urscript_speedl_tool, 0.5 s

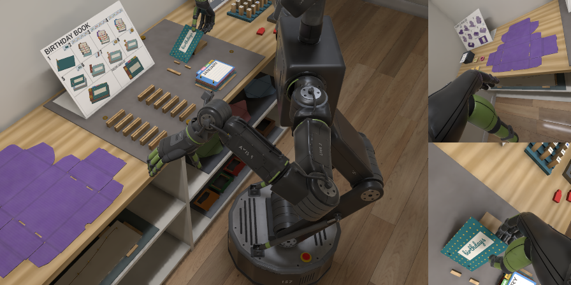R -93 1075 1700, -31 85 -44, 48 53 69, 34, tips 14 22 125, 21 71 125, 4 71 126, -13 72 121, -28 73 109. L -115 891 757, 0 100 0, 100 0 -1, 96, tips 15 12 123, 21 -106 124, 4 -106 125, -13 -107 122, -28 -104 102. Base. Camera 1990, -1 73 69, 100 2 0

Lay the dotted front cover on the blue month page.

speedl(in_tool([0.001, -0.115, -0.004, -0.38, 0.01, 0.00]), a=5) # right
rq_move(165) # right
set_thumb([0.000, 0.000, 0.000]) # right
set_index([0.000, 0.000, 0.000]) # right
set_middle([0.000, 0.000, 0.000]) # right
set_ring([0.000, 0.000, 0.000]) # right
set_little([0.000, 0.000, 0.000]) # right
speedl(in_tool([-0.001, -0.002, 0.001, 0.00, 0.00, 0.00]), a=5) # left
rq_move(0) # left
set_thumb([0.000, 0.000, 0.000]) # left
set_index([0.000, 0.000, 0.000]) # left
set_middle([0.000, 0.000, 0.000]) # left
set_ring([0.000, 0.000, 0.000]) # left
set_little([0.000, 0.000, 0.000]) # left
set_base([0.000, 0.000, 0.000])
